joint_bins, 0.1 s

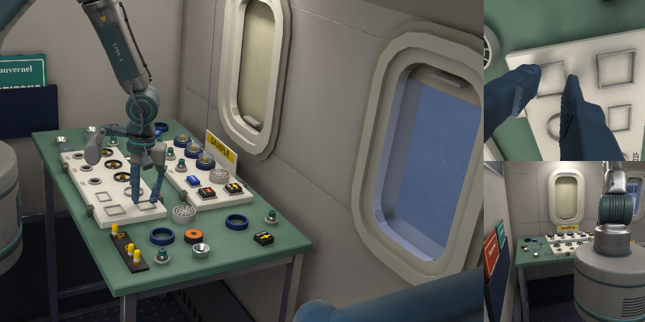R joints 24 33 124 3 25 -91, 429 -174 49, -1 3 -100, -89 45 3, 27. Torso joints 159. Base. Camera -18 -1403 755, 47 78 -41, 88 -47 9

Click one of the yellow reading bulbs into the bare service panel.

140 127 133 128 124 125 76 128 128 128 128
